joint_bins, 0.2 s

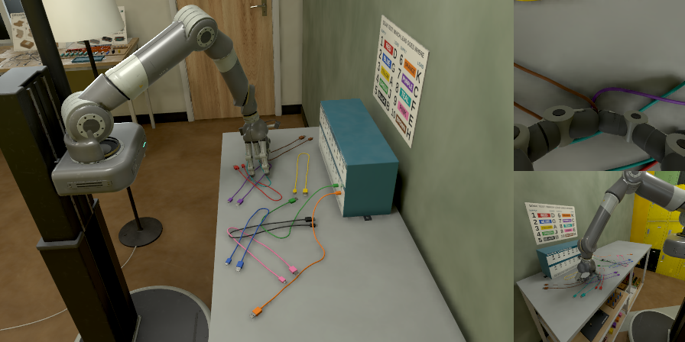R joints -26 58 22 94 132 -43 28, 550 362 28, 25 -9 -96, -32 -95 1, 0, tips 0 -12 158, 30 95 176, 0 6 161, -30 94 176. Torso joints 890. Base. Camera 510 -1015 893, 0 83 -55, 100 -4 -5

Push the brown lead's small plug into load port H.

125 116 121 154 114 143 142 0 128 127 128 128 128 128 128 130 129 128 128 128 128 128 128 128
